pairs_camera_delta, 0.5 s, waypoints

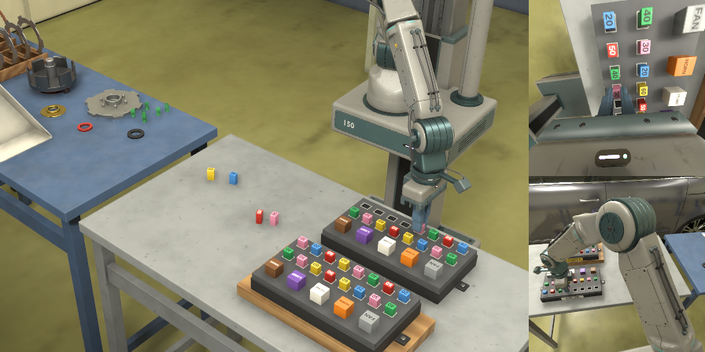R 338 103 1696, 0 83 56, -66 42 -62, 12. Camera 1107, 0 -82 -57

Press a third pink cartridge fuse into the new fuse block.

position x=+0 y=+5 z=+4 rotation rx=+0.5 ry=+0.0 rz=+0.0 grip=-12
